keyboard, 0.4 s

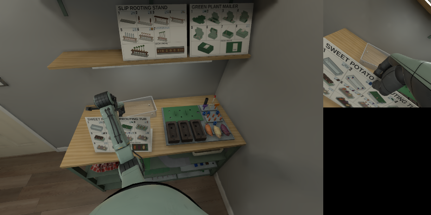R -286 628 515, 0 99 -14, -3 14 99, 0, tips 20 46 147, 30 62 149, 6 61 149, -13 49 72. Base. Camera 898, 0 71 70, 100 0 0

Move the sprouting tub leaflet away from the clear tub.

> d1 r11 s36 i7 ring 0 1 -2
